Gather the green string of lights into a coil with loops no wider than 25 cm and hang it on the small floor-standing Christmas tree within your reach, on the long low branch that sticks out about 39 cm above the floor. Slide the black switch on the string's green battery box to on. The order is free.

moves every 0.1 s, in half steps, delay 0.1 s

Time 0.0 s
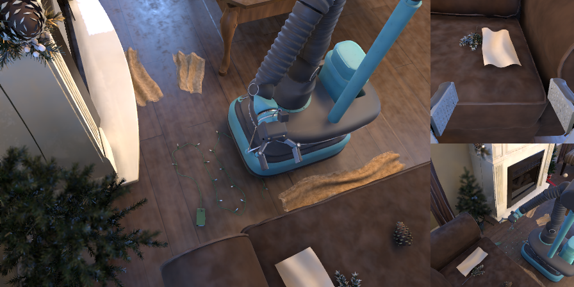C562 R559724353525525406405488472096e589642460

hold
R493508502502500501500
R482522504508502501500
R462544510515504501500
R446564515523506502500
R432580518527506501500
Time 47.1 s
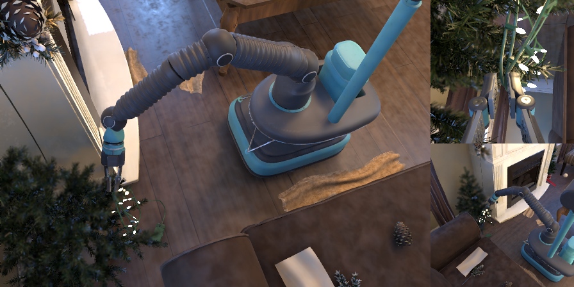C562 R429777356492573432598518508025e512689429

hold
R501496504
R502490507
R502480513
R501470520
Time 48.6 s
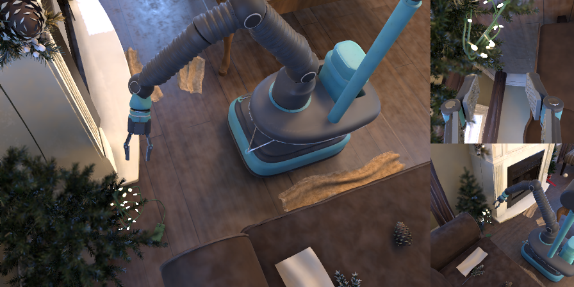C562 R452762379491573432598518507066e532664444

R522498516
hold
hold
hold
R504502499501504496500
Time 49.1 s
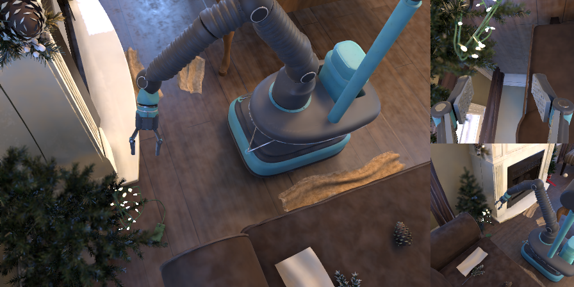C562 R455762381492573432598517507066e534662445

R508506501505508493500
R515512501507516487500
R521516501509522482500
R523518500512528479500
R526520499513528477500
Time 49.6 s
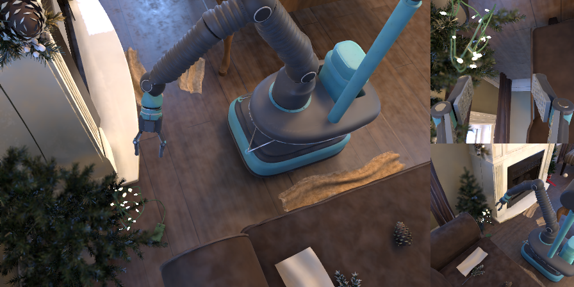C562 R459765382491578438600505492066e536661443

R526520499513528477500
R525520501513528477500
R525518501513528477500
R527520501513528477500
R525520501513528477500
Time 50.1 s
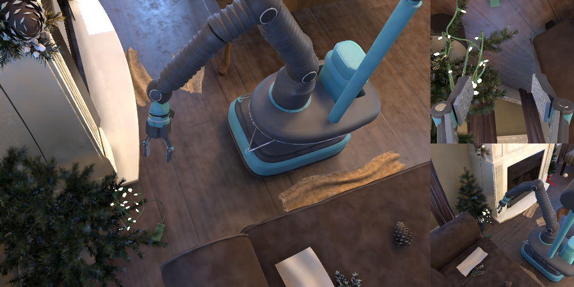C562 R466770381494586449593487467066e539660441

R526520499513528477500
R525520501513528475500
R527518501513528475500
R528518499513528477500
R528518499513528477500
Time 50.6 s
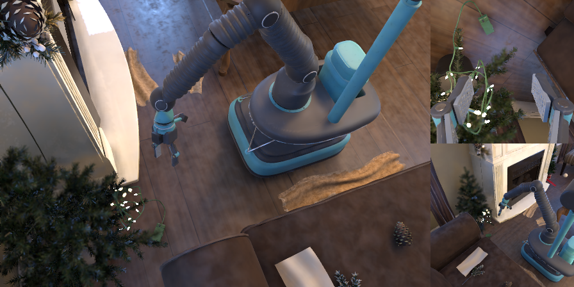C562 R473775381502592460577473442066e539661438

R525520501513528477500
R525520501511528476500
R524524498510530478500
R518526498507530479500
R512530496505532480500
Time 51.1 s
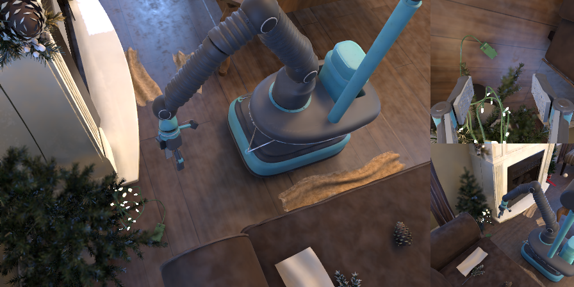C562 R479781381511594467553466422066e537663434

R508536494503532480500
R507538492500534481500
R506538494500534483500
R506538494500534483500
R505540493500534483500
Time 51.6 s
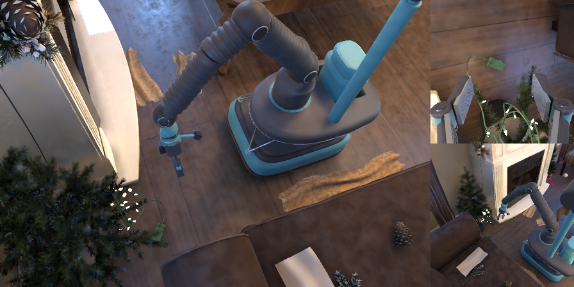C562 R481791379516592464521461410066e531668432

R505540493500534483500
R506538494502534484500
R506538494502534482500
R505538493500534483500
R505538493500534483500
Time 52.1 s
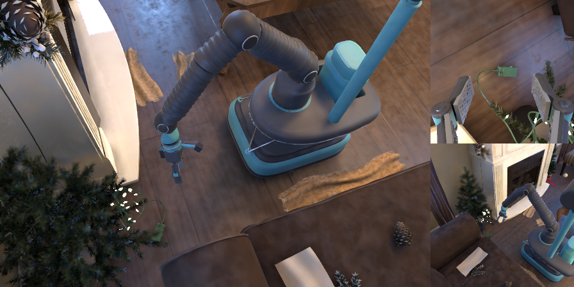C562 R482801377518589459486461409066e525674429

R506538494500534483500
R505538491500534483500
R505538493500536483500
R505538493502534484500
R505540493502534484500
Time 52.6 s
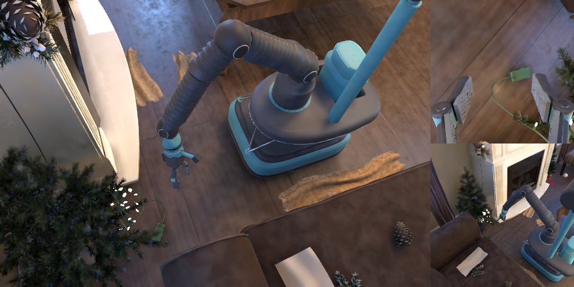C562 R484812376518587454452467419066e520681427

R503540491500534483500
R501540492496534482500
R493542489493534485500
R488544487488532485500
R482546485484532486500
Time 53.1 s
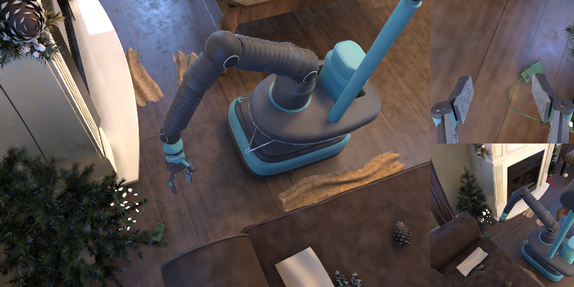C562 R483823373516582445426473439066e514690425

R480546484481532487500
R480548484483532488500
R478548484483532488500
R478546484481532487500
R478546486481532487500
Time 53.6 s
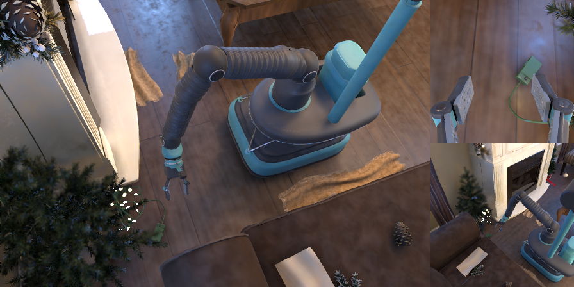C562 R478835368508570429409476467066e505704424

R478548486481532487500
R478548486483532488500
R479548486484532486500
R478546484481532487500
R480548484481532487500
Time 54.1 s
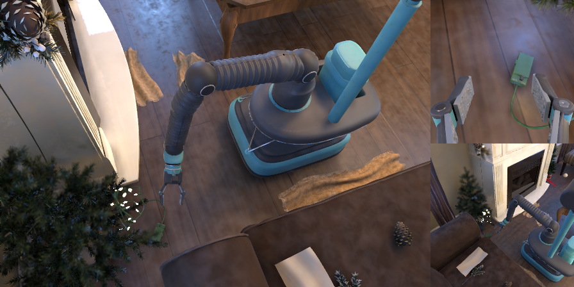C562 R471849364492557418401487500066e500721422

R478546486483532488500
R479546486483530488500
R481542487483528488500
R487534489488524492500
R490520492491516495500
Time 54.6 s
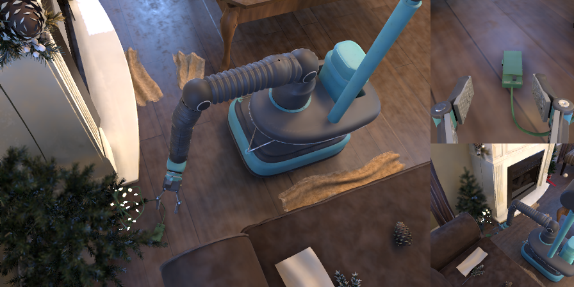C562 R466860361477548415403498525066e498737419

R495510496
hold
hold
hold
R496506492
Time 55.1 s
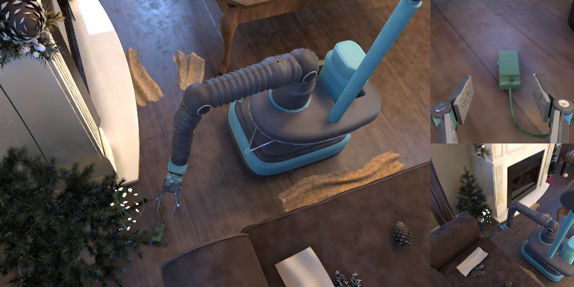C562 R466860361476547415404499527066e498739419

R493516485501502498500
R486530474
R481538464
R480544461
R481544464
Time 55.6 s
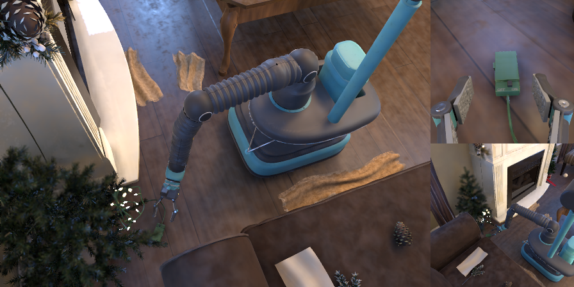C562 R462868353476547415404500527066e500748415

R485540476
R493534485
R498524495
R499514497
R500506500
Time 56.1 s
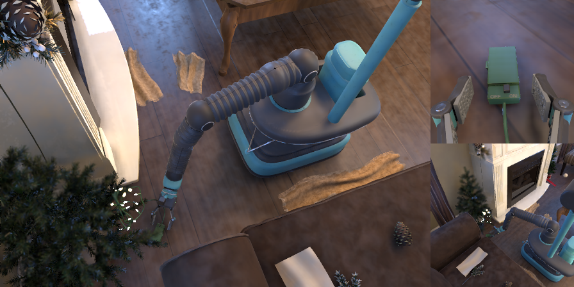C562 R460876350476547415404500527066e501757414

R500502500
hold
R500500500500500500462
hold
hold
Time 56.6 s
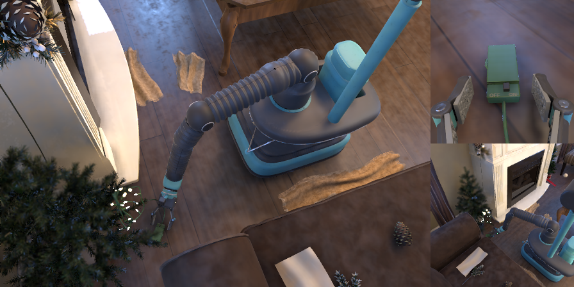C562 R460876350476547415404500527064e501757414

hold
hold
hold
hold
hold
